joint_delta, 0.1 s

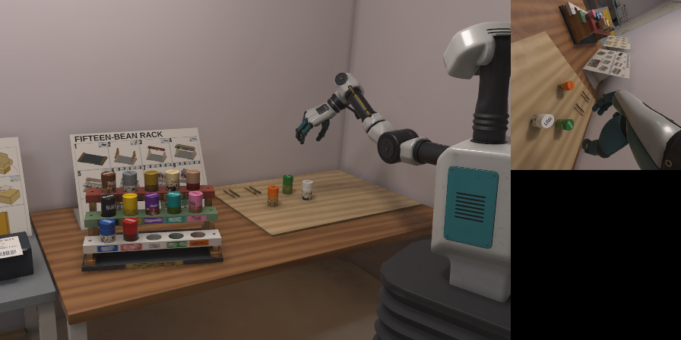R joints 82 21 48 40 -94 -82, 705 -378 237, 43 -19 -89, 39 92 -1, 56, tips 15 11 124, 24 82 125, 7 82 125, -10 40 66, -21 39 60. Torso joints 290. Base. Camera -250 1047 612, 62 -73 -28, -75 -65 4

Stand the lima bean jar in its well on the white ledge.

R418509559527526502499t500500500i500500500r500500500l500500500 B500500500
